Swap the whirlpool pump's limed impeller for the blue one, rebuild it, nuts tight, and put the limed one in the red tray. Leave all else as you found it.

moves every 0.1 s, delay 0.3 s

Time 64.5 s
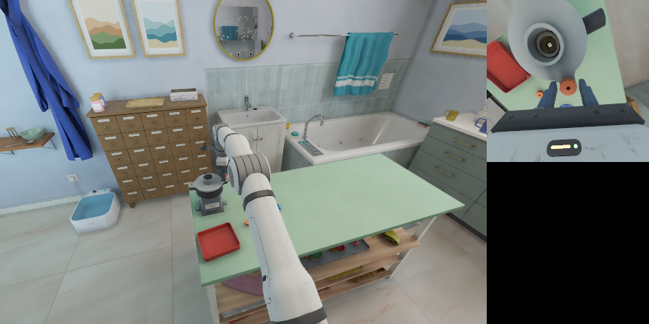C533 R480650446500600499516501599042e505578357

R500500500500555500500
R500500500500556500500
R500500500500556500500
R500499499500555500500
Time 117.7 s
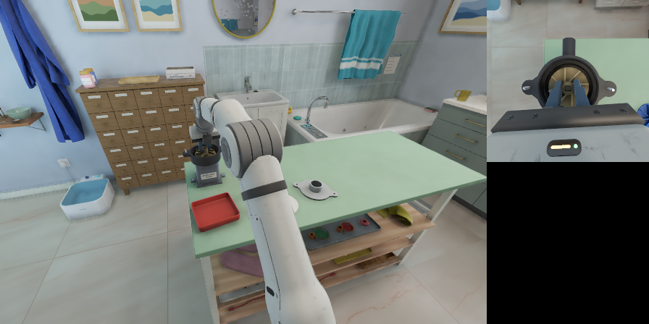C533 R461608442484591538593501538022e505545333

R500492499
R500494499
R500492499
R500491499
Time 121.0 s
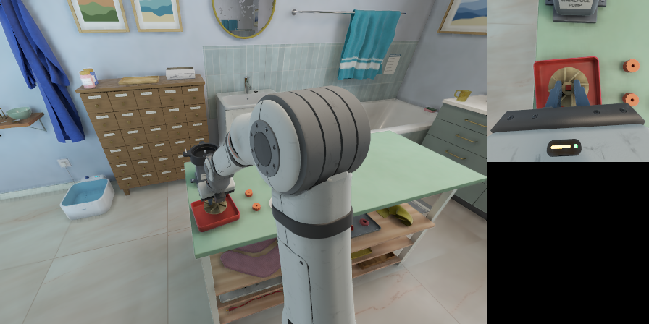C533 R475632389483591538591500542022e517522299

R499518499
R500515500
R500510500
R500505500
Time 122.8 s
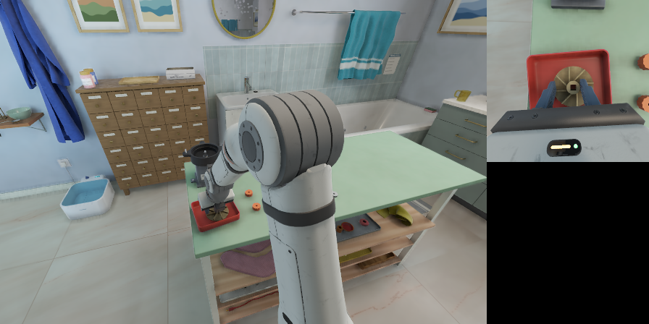C533 R475642388482591538591500542046e514525304

R532481521500509500500
R541493530500509500500
R545500534501508500500
R545500535501508500500
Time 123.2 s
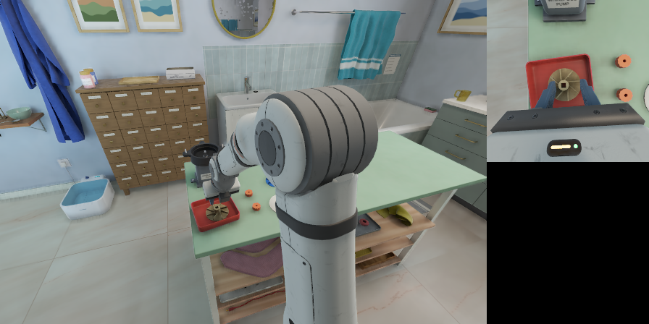C533 R484630392486591540594500533046e520522299

R544499535501509499500
R544500535501509499500
R544500535501508500500
R545499534501508500500
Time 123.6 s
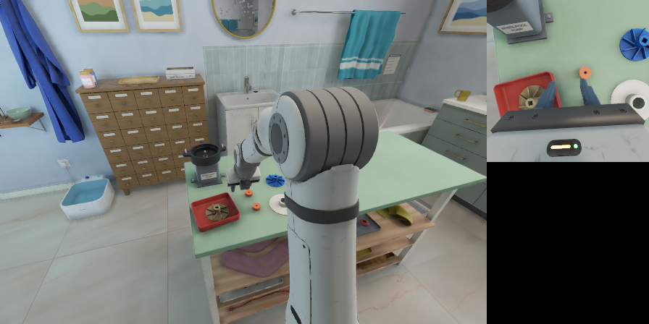C533 R501630405490590542597501523046e523524304

R545499535501509500500
R543500534501509500500
R540502532501508499500
R535504528501507499500
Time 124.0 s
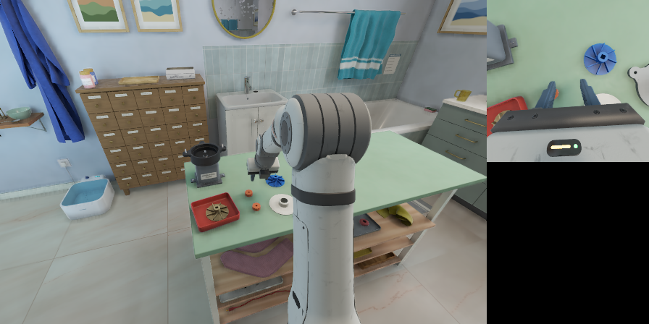C533 R523630422496590544600501509046e529529317

R522510519500506500500
R510513511500504500500
R503509504
R501503501501501500500
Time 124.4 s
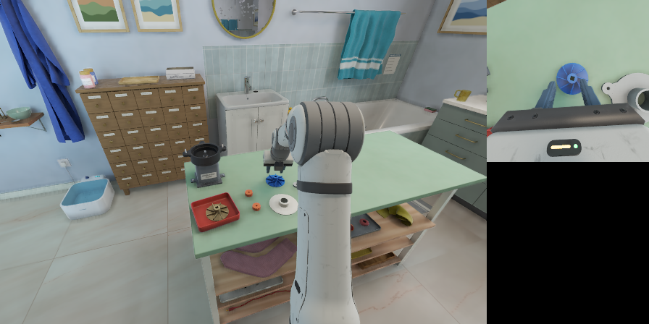C533 R537632434501590544600500498046e533535326

hold
hold
hold
R499504501500502500500
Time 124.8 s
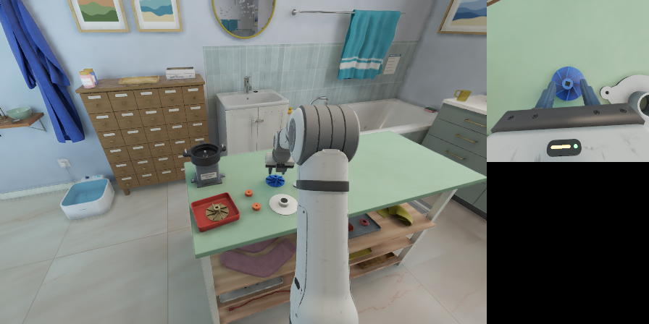C533 R538635435501590544600501496046e533536328

R499509503500505500500
R499513504500505500500
R500514503500504500500
R501512502
R501510502
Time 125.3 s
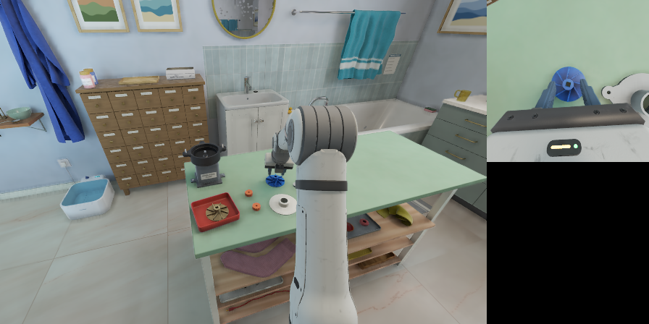C533 R538636436503590544600500492046e533537329

hold
hold
R500499500
R500500500
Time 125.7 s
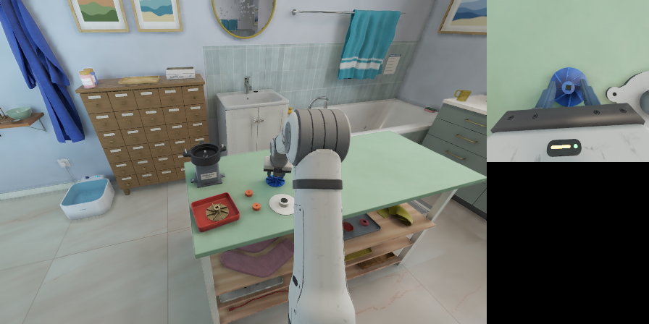C533 R538642437505590544599500489046e533539332

R500500500500500500460
R500500500500500500460
R500500500500500500460
R500500500500500500460
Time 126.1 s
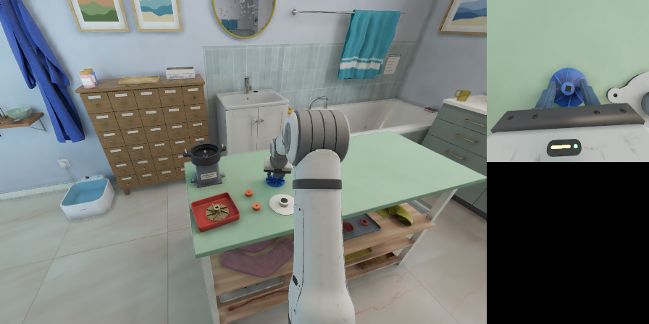C533 R538642437505590544599500489046e533540333

hold
hold
R500498499
R500491499
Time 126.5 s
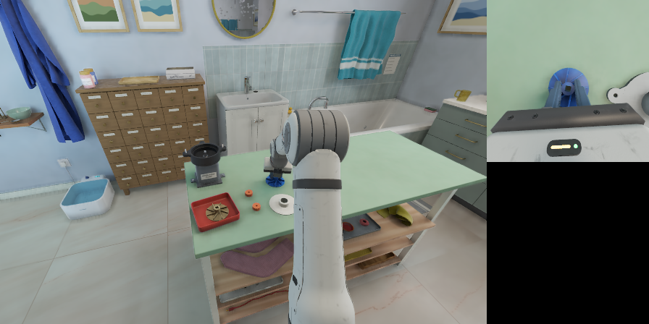C533 R538642438505590544599500489023e533540333

R499481500500499500500
R498470501500496500500
R494462500500493500500
R484457501500492500500
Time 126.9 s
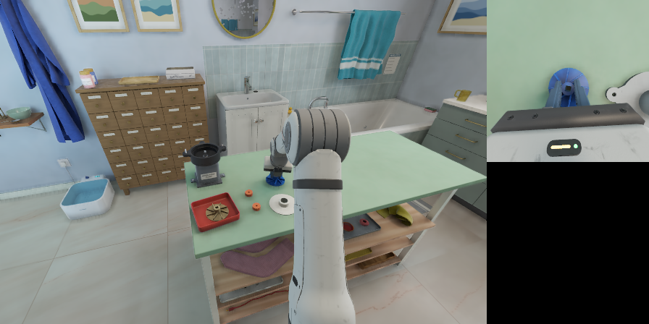C533 R538638437504590544599500489023e533538331

R474456501500491500500
R467457502500490500500
R464458502500490500500
R461462503500490500500
